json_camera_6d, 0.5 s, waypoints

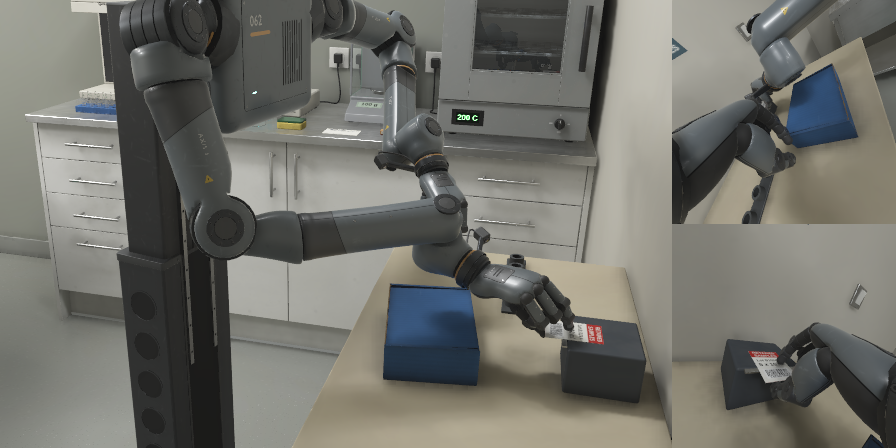R 336 160 1122, 58 80 12, 47 -21 -86, 16, tips 17 24 123, 26 69 125, 6 44 75, -13 40 67. L 193 39 1338, 5 98 19, -32 -16 93, 4, tips 17 -32 124, 25 -60 125, 6 -44 75, -13 -40 67. Base. Camera 613, 1 -94 -35
{"right": {"position": [0.336, 0.160, 1.122], "rotation": [0.662, -0.557, 0.501, 0.471, -0.209, -0.857], "gripper": 0.016, "thumb": [0.017, 0.024, 0.123], "index": [0.026, 0.069, 0.125], "middle": [0.006, 0.044, 0.075], "ring": [-0.013, 0.040, 0.067]}, "left": {"position": [0.193, 0.039, 1.338], "rotation": [-0.945, 0.109, -0.308, -0.322, -0.164, 0.932], "gripper": 0.004, "thumb": [0.017, -0.032, 0.124], "index": [0.025, -0.060, 0.125], "middle": [0.006, -0.044, 0.075], "ring": [-0.013, -0.040, 0.067]}, "base": [0.000, 0.000, 0.000]}

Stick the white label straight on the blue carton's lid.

{"right": {"position": [0.334, 0.158, 1.121], "rotation": [0.663, -0.558, 0.500, 0.471, -0.209, -0.857], "gripper": 0.006, "thumb": [0.017, 0.030, 0.123], "index": [0.025, 0.060, 0.125], "middle": [0.006, 0.043, 0.075], "ring": [-0.013, 0.040, 0.067]}, "left": {"position": [0.193, 0.038, 1.338], "rotation": [-0.945, 0.109, -0.307, -0.322, -0.164, 0.932], "gripper": 0.004, "thumb": [0.017, -0.031, 0.124], "index": [0.025, -0.061, 0.124], "middle": [0.006, -0.044, 0.075], "ring": [-0.013, -0.040, 0.068]}, "base": [0.000, 0.000, 0.000]}
